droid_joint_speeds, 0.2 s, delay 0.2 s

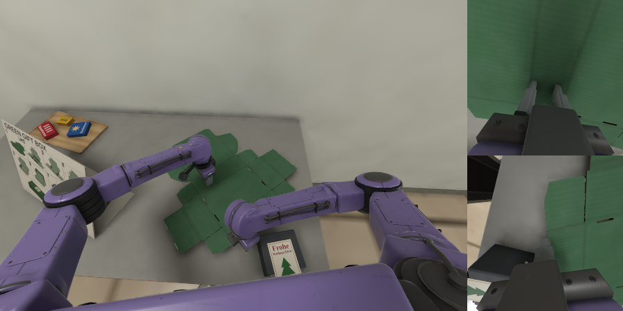R joints 55 34 83 127 -93 -107 10, 259 -55 39, -2 -2 -100, 87 50 -3, 0. L joints 66 20 89 76 -84 -90 25, 519 57 15, 1 0 -100, -87 -50 -1, 35. Torso joints 793. Base. Head -7 54. Camera 117 -10 720, 58 -7 -81, -12 -99 0

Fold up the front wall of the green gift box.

[0.12, -0.10, 0.16, -0.11, 0.14, -0.03, -0.07, 1.00, 0.00, 0.00, -0.01, 0.02, -0.01, 0.00, 0.03, 0.62, 0.003, 0.000, 0.000, 0.00, 0.00, 0.00]
